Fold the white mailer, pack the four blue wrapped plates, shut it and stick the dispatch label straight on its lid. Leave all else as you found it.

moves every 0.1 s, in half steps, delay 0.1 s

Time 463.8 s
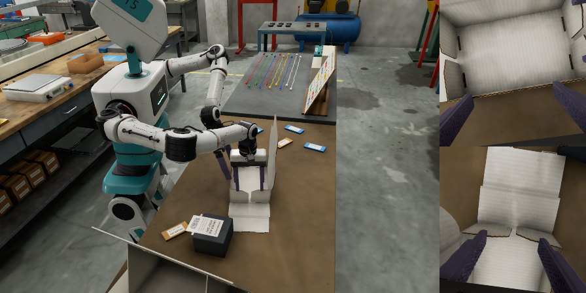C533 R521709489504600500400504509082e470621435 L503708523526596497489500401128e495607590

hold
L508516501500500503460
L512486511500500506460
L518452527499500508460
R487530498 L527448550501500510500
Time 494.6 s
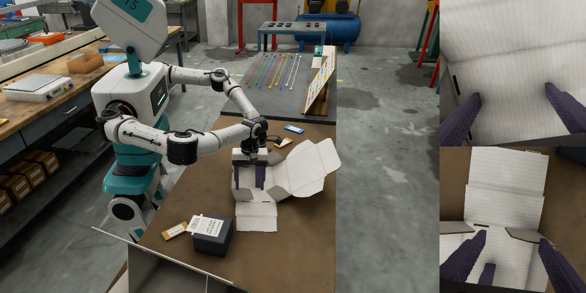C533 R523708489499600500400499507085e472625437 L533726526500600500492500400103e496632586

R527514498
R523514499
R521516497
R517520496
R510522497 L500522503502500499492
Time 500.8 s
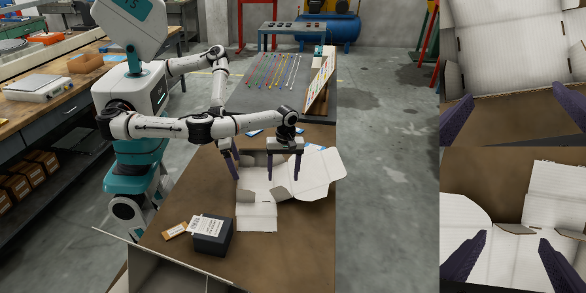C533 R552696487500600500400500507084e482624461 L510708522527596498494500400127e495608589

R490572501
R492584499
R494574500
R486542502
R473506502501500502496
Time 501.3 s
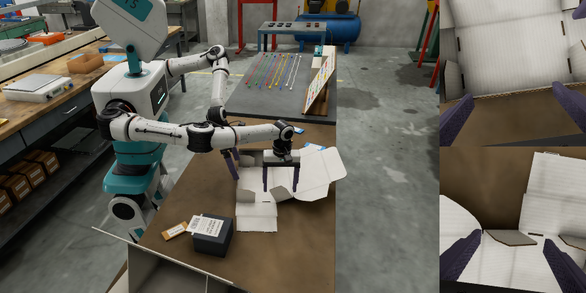C533 R549713487500600500400500507100e481631458 L510708522527596498494500400127e495608589

R472488501
R473484499501500502489
R472486501
R464492502500500503494
R464496502
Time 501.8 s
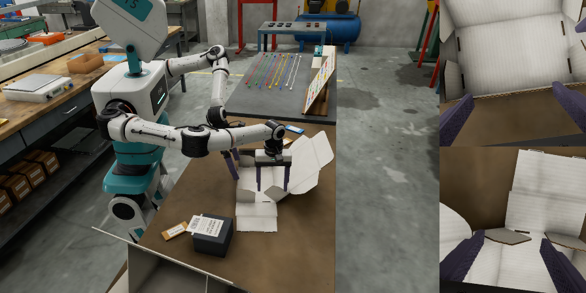C533 R541708488501600500400501507084e477627448 L510708522527596498494500400127e495608589

R463502503
R460508503
R460512503
R469514500
R477516501
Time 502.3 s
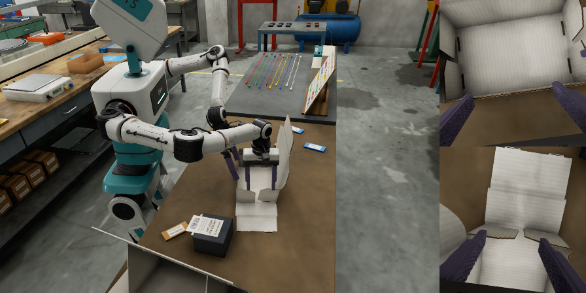C533 R530708488501600500400501507085e473626440 L510708522527596498494500400127e495608589

R483518502
R483518502e498496494
R483522502501500504500e497500497
R484526500
R487526500
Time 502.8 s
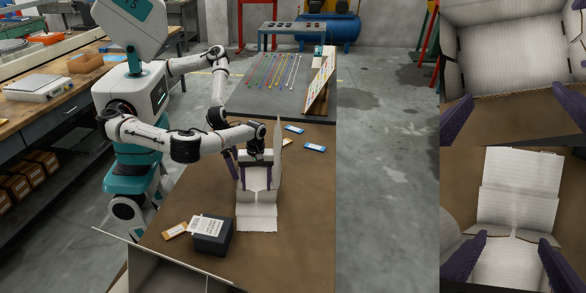C533 R527709489503600500400503507083e472625438 L509708522527596498494500400127e495608589

L508520501500500503500
L508484503490502506500
L513444510478504511460
L522422526472504514460
L531424545472504514460
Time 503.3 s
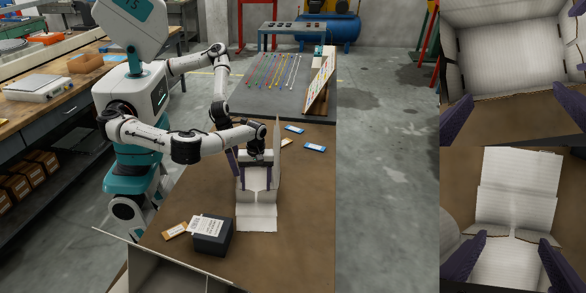C533 R527709489501600500400501507084e472625439 L511700523521597487492489401127e494605605

L540442558472504514500e480502630
L546460569474504512460e472518624
L548480575475504514469e467534615
L549496579475504514500
L548514577475504511500
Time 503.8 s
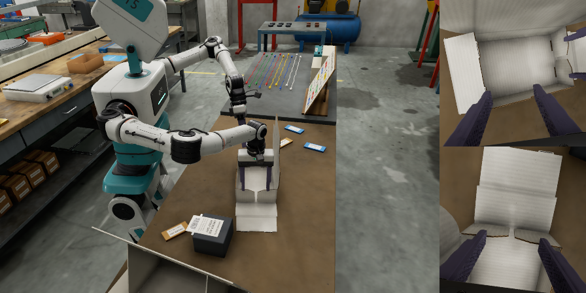C533 R526709489500600500400500507084e473625439 L523688542509592461492462408055e486612638

L543530574474504512500
L534552563474506512500
L525568550475506511500
L517562535481504508500
L512546524487502506500
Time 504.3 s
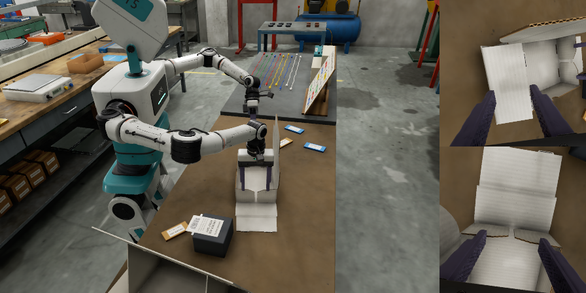C533 R526709489500600500400500507084e473625439 L532700560497579439493439421055e479630650

L506526510
hold
hold
L500502500500500500500
hold
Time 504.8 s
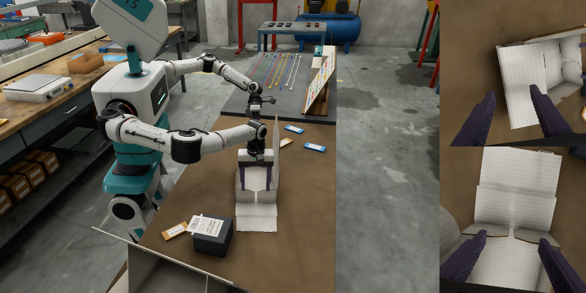C533 R526709489500600500400500507084e473625439 L533704562496577436494436424055e479633650

hold
L502500499
hold
L502500499
L500500497
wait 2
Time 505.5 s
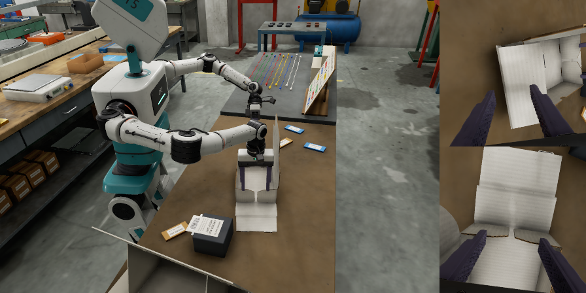C533 R526709489500600500400500507084e473625439 L532704562496577436494436424055e479633650

hold
L500526479
L499546459501500502503
L498530454508500501500e528498462
L498500454517500498504e531470460
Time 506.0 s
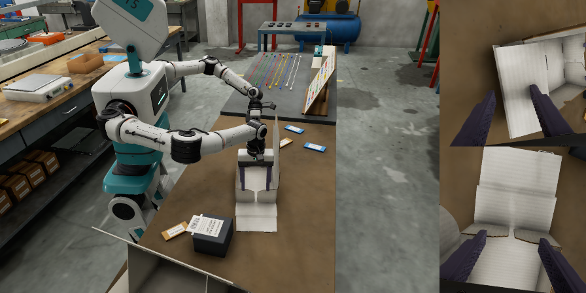C533 R526709489500600500400500507084e473625439 L532710555495578438494438422059e482634645

L497490450526500496500e538456446
L496494453531500497492
L499500462534500497500
L501508473537500497490
L501514486537500497500
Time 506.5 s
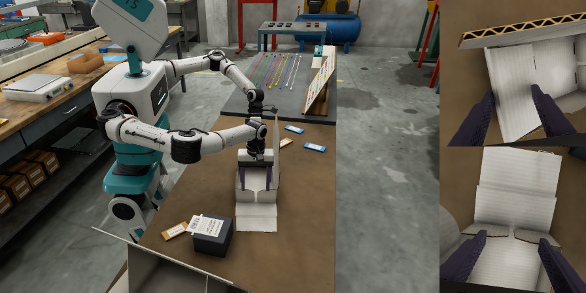C533 R526709489500600500400500507084e473625439 L531709544497593464493464407050e493622627

L502518493536500496500
L502522499536500496500
L503526500534500494490
L504534505527498485500
L504540505516498476490e501482465
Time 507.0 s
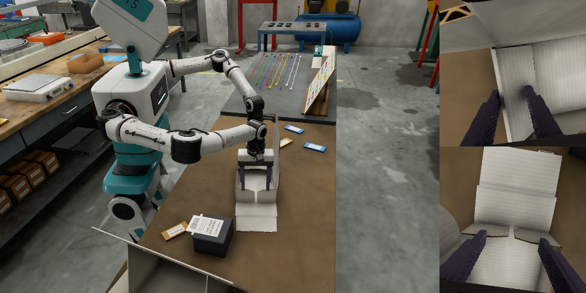C533 R526709489500600500400500507084e473625439 L532715544504600496493496400040e497617608

L503538510508500469486e498480489
L503534510498502467487e499496511
L502528509494500466500e500508524
L501520504494500466500e500514521
L504510505497500469500e500524521
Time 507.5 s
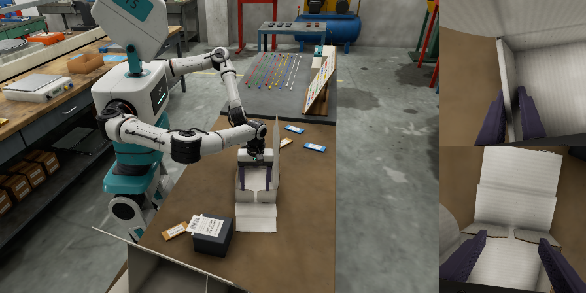C533 R526709489500600500400500507084e473625439 L532722547536593497492500400018e496616609

L504504505496500474500e500532521
L504502502498500486500
hold
hold
L503502500500500500489
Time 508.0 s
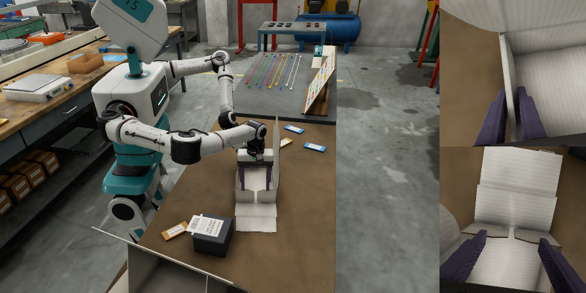C533 R526709489500600500400500507084e472626439 L533722547547588496492500400018e496620612

hold
hold
hold
hold
hold
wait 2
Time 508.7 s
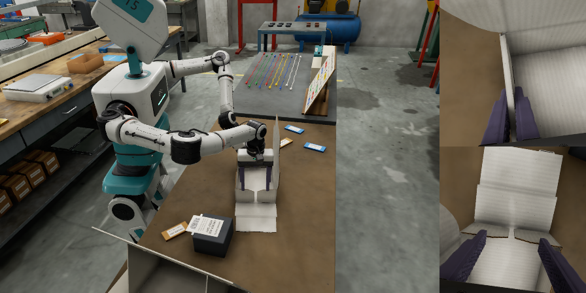C533 R526709489500600500400500507084e472626439 L533723548547588496493500400008e496620612

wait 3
L501504502
hold
hold
R496494498
R496462498
R503434500
R504430505502498499460
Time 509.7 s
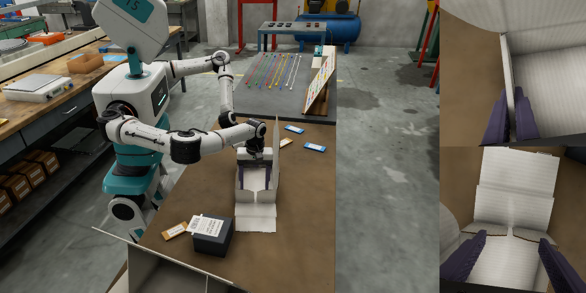C533 R525703488500600500400500507084e471622437 L533723548547588496492500400008e496620612

R510456521503484497460
R515486539505470493460
R519500550506466492500
R520500551506464492460
R519500550506464492475
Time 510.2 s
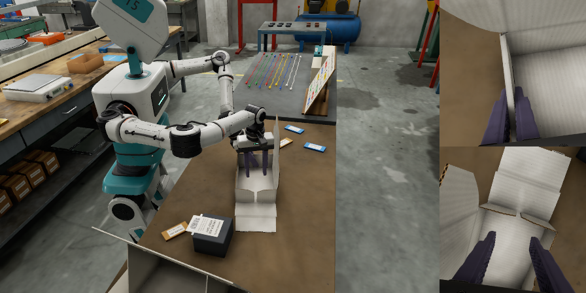C533 R529695497504600505401505485044e474621442 L533723548547588496492500400008e496620612

R519500550506464492500e511502519
R519500550506464492500e511498522
R516502549506464492500e512502524
R516502549508464493500e510510521
R516500549509464492500e513512521
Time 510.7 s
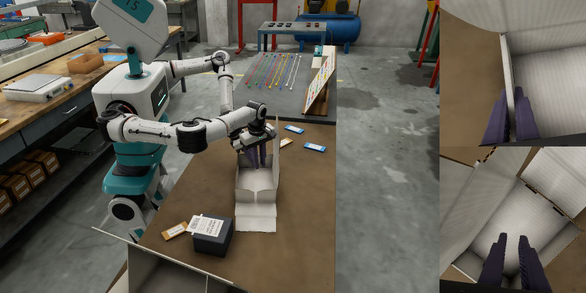C533 R533695511508599513413513452020e477622448 L533723548547588496492500400008e496620612

R513504549506464492500 Le502502499
R512506551506466492500
R510508552506466492500
R511506549508464491500
R509508550508464491500
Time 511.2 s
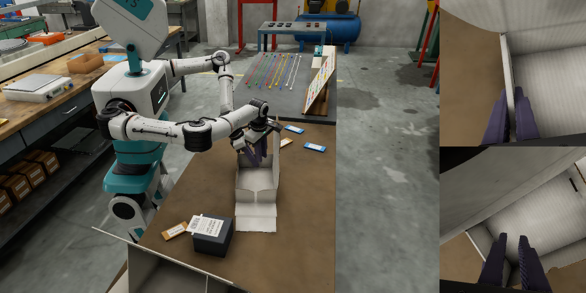C533 R536696526509597522436523427020e480626455 L533723548547588496492500400008e496620612

R509508550506464492500
R507508552506464492500
R507508552506464492500
R509508550506464492500
R506510550506466492500
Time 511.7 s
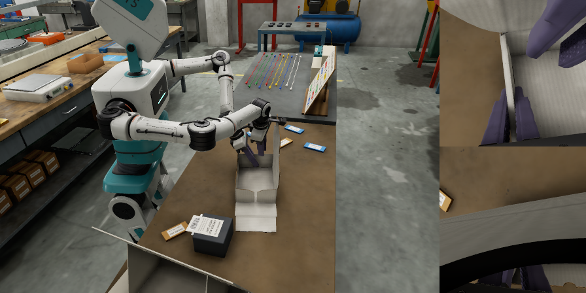C533 R538698540507595531467532411020e483630465 L533723548547588496492500400008e496620612

R506508550506466492500
R506510547506466492500
R504524529505480496500
R502534509502494499500
R502536499
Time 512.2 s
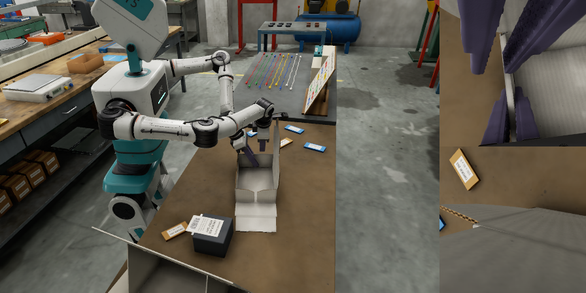C533 R539703551502593537493537408020e483635474 L533723548547588496492500400008e496620612

R502532499 L499506498
R502532499 L499510498
R502540499 L499512498
R502542499
hold
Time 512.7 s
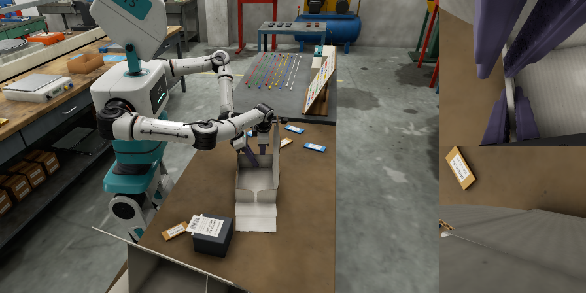C533 R539706551503592538493538408019e483637474 L533723548547588496492500400009e496621612

L499512498
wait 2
R500542497
R500544497
R500546497
R502548496
hold
R500550494
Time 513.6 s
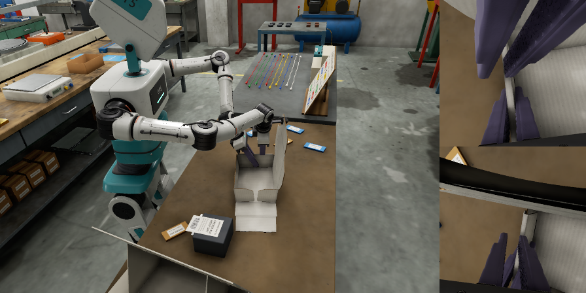C533 R539706551503592538493539408018e483637474 L533723548547588496493500400008e496621612

hold
hold
hold
L499510498501500502504
hold
hold
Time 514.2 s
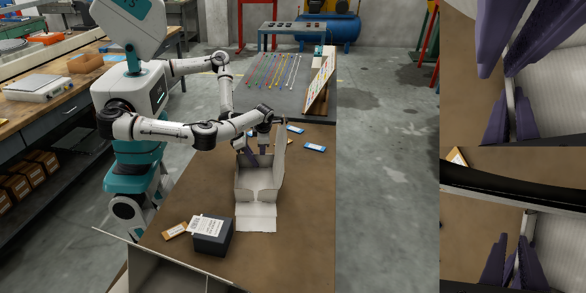C533 R539706551503592539493539408018e483637474 L533723548547588496493500400009e496621612

hold
hold
hold
hold
hold
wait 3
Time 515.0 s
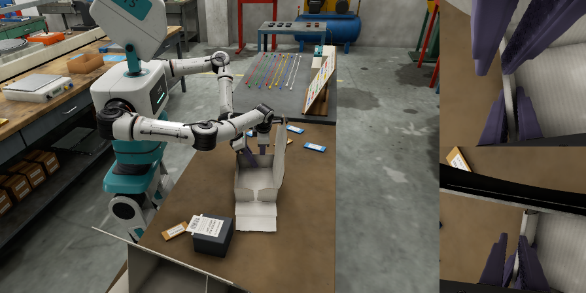C533 R539706551503592539493539408018e483637474 L532724548547588497492500400013e497621611

L507504499
L508504501
hold
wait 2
R499526496
R500502497
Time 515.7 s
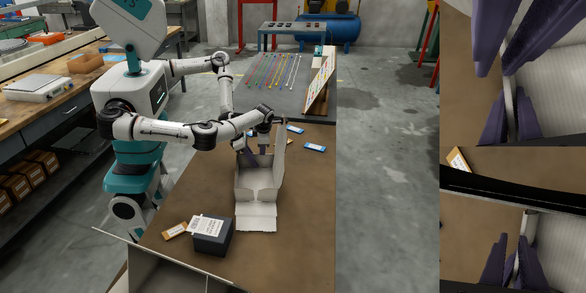C533 R539706551503592539493539408018e483637474 L533724548547588496492500400013e497621611

R502478499
R499460496500504500500
R496464480498514501500
R496484461494526505500
R495494454494532508500 L500500500
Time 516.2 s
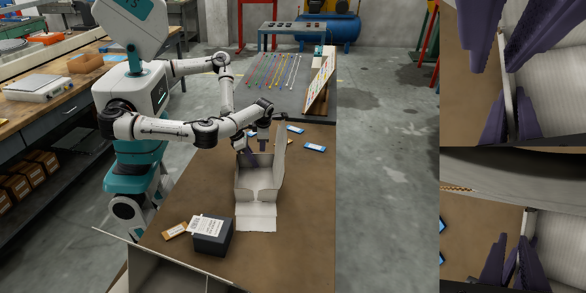C533 R539700547505593536486536408020e483632469 L533724548547588496492500400013e496621612

R492496454494534508500 L500498500
R494496453494534508500 L500496500
R495496454495532507500 L499496498
R494496453495532507500 L500496500
R492496454494534508500 L500496500
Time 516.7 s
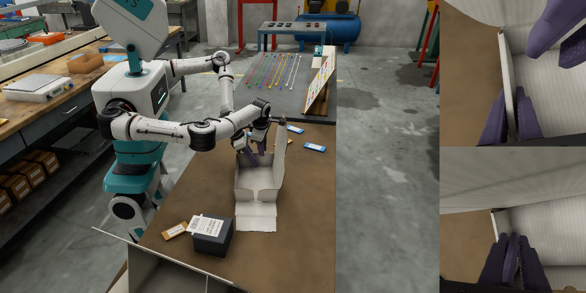C533 R538698534509595529454529416020e481628458 L533723548547588497493500400013e496620612

R492496454494534508500
R492496454494532508500
R491496453494532508500
R492496454494532508540e492482478 Le498500501
R492498454494532508540
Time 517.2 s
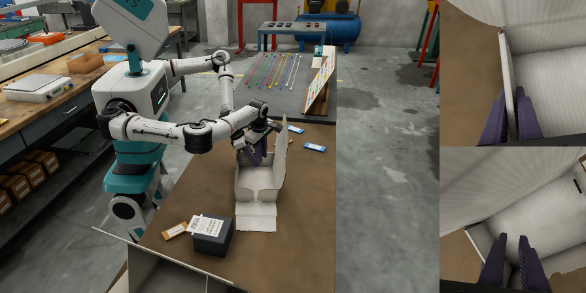C533 R536697521510598520428521434020e479624451 L533722548547588497493500400013e496620612

R491498453494532508540
R488498455494532508540
R488502455494534508540
R488504455494534508524
R488504452495532507500
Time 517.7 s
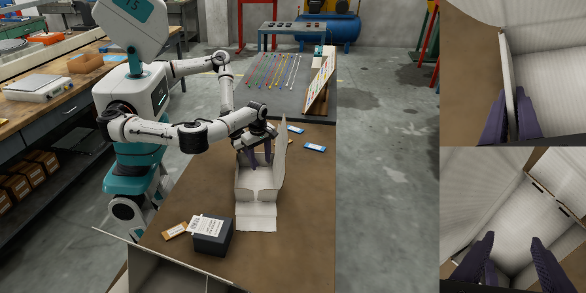C533 R533696508508599511409512460060e476622446 L533722548547588497493500400013e496620612

R486502454495532507500
R485502455492532507500
R486502456492532507500
R486502454494532508500
R486502454494534508500
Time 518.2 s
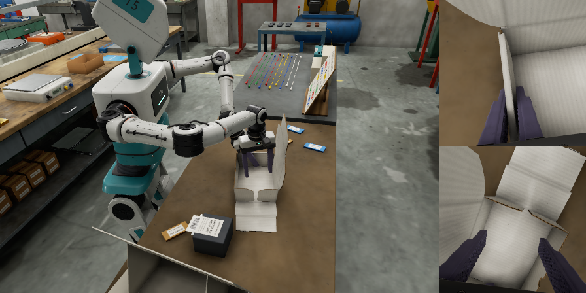C533 R529697496504600504401504490084e473621440 L533722548547588497492500400013e496620612

R488508458495532507500
R492534475497518505500
R496562493
R500562500 L500500500
R500544500
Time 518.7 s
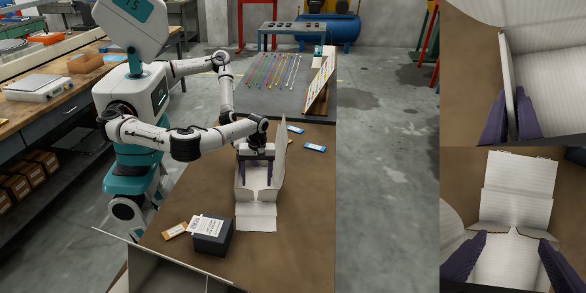C533 R527706488499600500400499508084e473625439 L533722548547588497493500400013e496620612

R500528500
R499526498500500500491
R497530500
hold
R496530498
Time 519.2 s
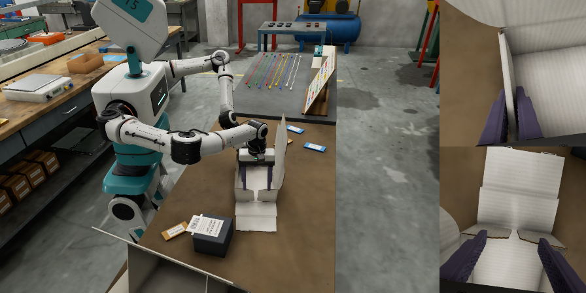C533 R528708489501600500400501508082e473626439 L533722548547588496492500400013e496620612

hold
R497526497
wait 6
L502500499
hold
hold
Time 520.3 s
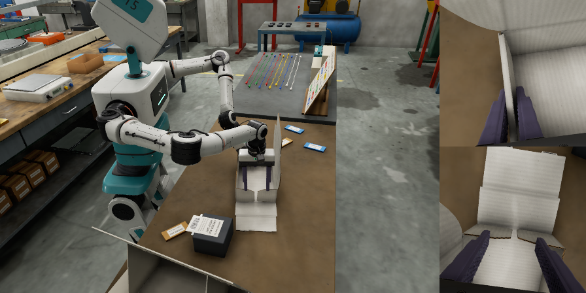C533 R528709489501600500400501508074e473626439 L533722548547588497493500400013e496620612

hold
L502502499500500500497
L502502499500500500496
L502502499500500500508
L500500494498502501497
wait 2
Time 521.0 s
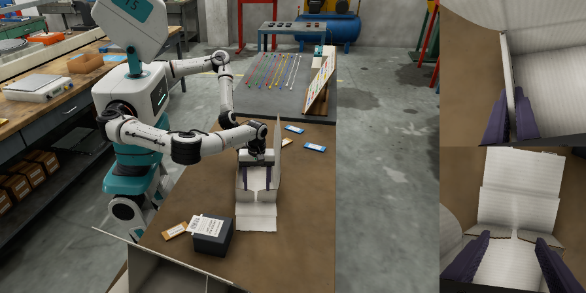C533 R528709489501600500400501508074e473626439 L533722548547588497492500400011e496620612

L500504497500500500497
hold
hold
L502504496
hold
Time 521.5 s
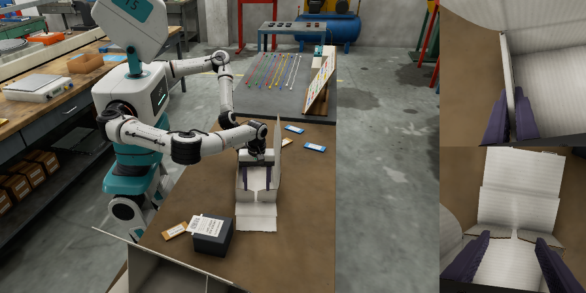C533 R528709489501600500400501508074e473626439 L533722548547588497493501400009e496620612

L502506496
hold
hold
L500504494
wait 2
L502504496
L502504499
hold
R496520495
R496494495e500490500
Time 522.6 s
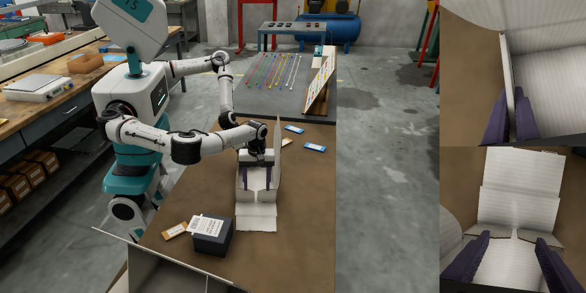C533 R528709489501600501400501508074e473626439 L533723548547588496492500400009e496621612

R496462495e497474497
R500434497e496466495
R500430503500496500460e495464497
R507456523503484497460e504482507
R514486544506472495460e513500518
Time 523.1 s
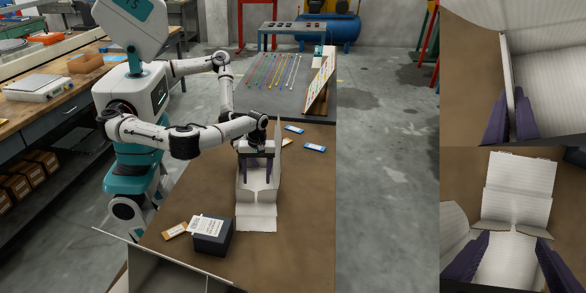C533 R528696489501600501400501505074e472619439 L533723548547588496492500400009e496620612

R516500549505464493500 L501504502
R515500551506464492460
R516500549506464492500
R517500551508464491500
R515500551508464491500
